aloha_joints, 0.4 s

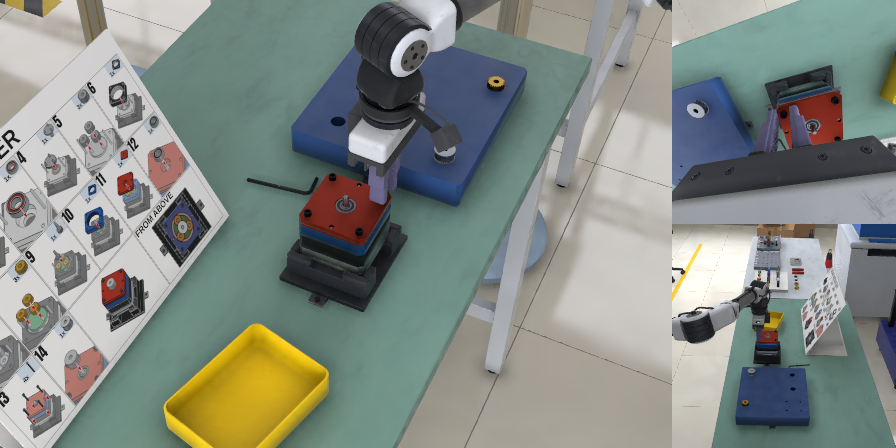R joints 29 108 -89 105 108 -86 68, 680 209 119, 0 1 -100, -13 99 0, 17. Torso joints 614. Camera 203 979 1024, 39 -55 -73, -81 -59 1
[0.498, 1.886, -1.559, 1.828, 1.877, -1.497, 1.192, 0.15, 0.614]

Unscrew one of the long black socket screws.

[0.495, 1.892, -1.564, 1.822, 1.886, -1.496, 2.093, 0.15, 0.614]
